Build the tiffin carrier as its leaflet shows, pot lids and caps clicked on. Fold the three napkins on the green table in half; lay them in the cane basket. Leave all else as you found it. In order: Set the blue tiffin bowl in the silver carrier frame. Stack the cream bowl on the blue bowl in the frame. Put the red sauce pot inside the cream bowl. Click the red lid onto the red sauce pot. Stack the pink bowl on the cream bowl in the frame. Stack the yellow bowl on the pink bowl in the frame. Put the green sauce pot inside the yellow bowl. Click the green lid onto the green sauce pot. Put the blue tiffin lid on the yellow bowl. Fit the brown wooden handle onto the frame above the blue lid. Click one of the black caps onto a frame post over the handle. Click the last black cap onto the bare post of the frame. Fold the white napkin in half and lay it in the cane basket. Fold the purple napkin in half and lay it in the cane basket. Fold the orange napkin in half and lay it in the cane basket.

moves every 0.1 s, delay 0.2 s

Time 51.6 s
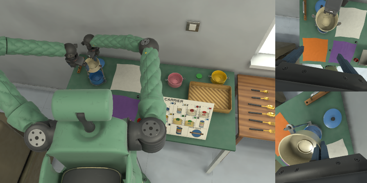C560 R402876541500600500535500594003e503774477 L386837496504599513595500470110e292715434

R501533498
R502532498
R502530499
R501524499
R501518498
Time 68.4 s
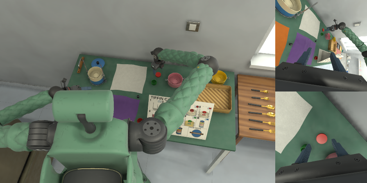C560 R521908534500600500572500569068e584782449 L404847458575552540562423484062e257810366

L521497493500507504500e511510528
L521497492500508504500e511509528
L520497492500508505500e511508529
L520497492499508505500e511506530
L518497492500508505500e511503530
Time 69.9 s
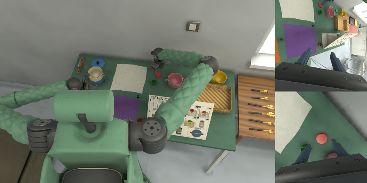C560 R521908534500600500572500569068e584782449 L430845447567573508568443454062e271812406

L506498491502508507500e510489525
L504499492502508507500e512487525
L503498492501508508500e510488524
L502498493501508508500e511488523
L501499493502507507500e511486521
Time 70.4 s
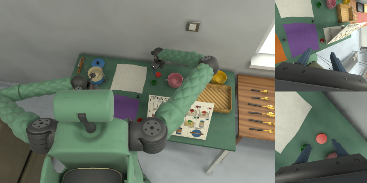C560 R521908534500600500572500569068e584781449 L433845443558581501567453443062e277806418

L500499493502507507500e510485520
L499499494501507507500e510483520
L498498494501506508500e510484520
L497498495502506508500e510485518
L497498495502506507500e509485516
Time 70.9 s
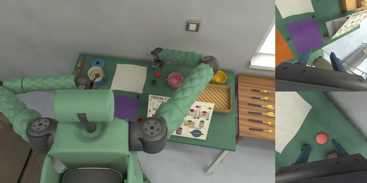C560 R521908534500600500572500569068e584781449 L433845440547588497564464433062e282798429

L496498495501506507500e509484515
L496498496501506507500e509484515
L495498497502505507500e509483514
L494499497502505507500e509483513
L494498497501505507500e508485512
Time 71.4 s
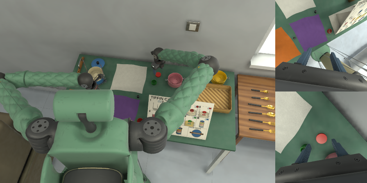C560 R521908534500600500572500569068e584781449 L431844438534594495561474425062e286790437

L494498497501504506500e508486510
L494497497502504506500e508485510
L493497498502504506500e508485509
L493498498501504506500e506487508
L494498499501503506500e506489508
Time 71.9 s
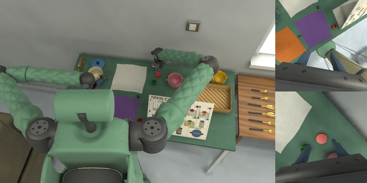C560 R521908534500600500572500569068e584781449 L427844438522597496557484419062e290781443

L494497499501503506500e506488508
L494497499501503505500e504488506
L494498498501503505500e504488506
L494497499501503504500e506488505
L494497499501503504500e504490504
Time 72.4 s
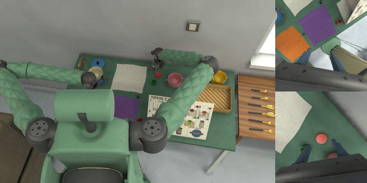C560 R521908534500600500572500569068e584781449 L424843438512599497553491416062e293774446

L494497499501502504500e505491504
L495497499501502504500e504493504
L496498499501501503500e503494503
L496498499501501503500e503494503
L496499499501501503500e503496503
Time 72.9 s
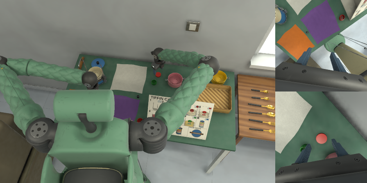C560 R521908534500600500572500569068e584781449 L422842438505600499550496413062e295768449

L497497500500501502500e500496501
L497497499500501501500e502496500
L497498499501501501500
hold
L499498499500501501500
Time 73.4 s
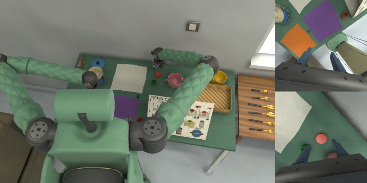C560 R521908534500600500572500569068e584781449 L420842438501600500548499412062e296765450

hold
hold
hold
L505503498500502500500
L513508497500504500500
L522514497500507500500
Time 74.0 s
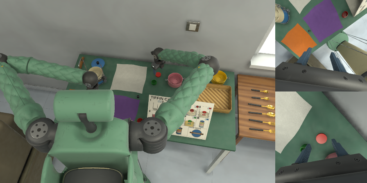C560 R521908534500600500572500569068e584781449 L420841438500600500547500412062e297764450

L528519497500510500500
L535523497501513500500e539515526
L539526496501514500500e545516527
L542528496500515500500
L541528495500515499500
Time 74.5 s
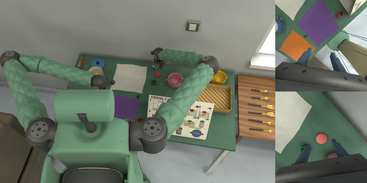C560 R521908535500600500572500569068e584781449 L432850437500600500534500406062e312770460

L540527495500515499500
L539527495500515499500
L540528495501514500500e548519514
L539529496501513500500e545517512
L537533496500512499500e542519508
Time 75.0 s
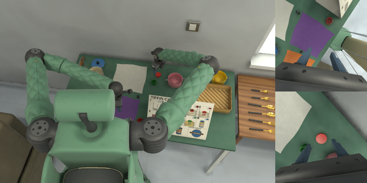C560 R522908534500600500572500569068e584781449 L455866435500600499506499400062e339781471

L533536496500510499500e537523504
L526539496501507500500e530526501
L522542496500505500500
L517539497500504499500
L515534497500503499500
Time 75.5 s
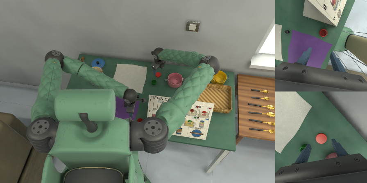C560 R522908534500600500572500569068e584781449 L474885433500600500486500401062e362793475

L511526497501502499500
L507517498
L503508498500501500500
L501501498
hold
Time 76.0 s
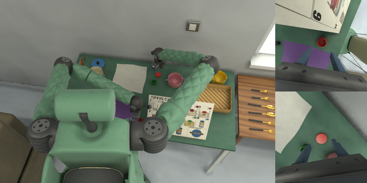C560 R521908534500600500572500569068e584781449 L481902432500600500481500402062e370804473

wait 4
L499498499
hold
hold
hold
R499501499 L500503499
R499505499 L501507499
R500509499 L502512498
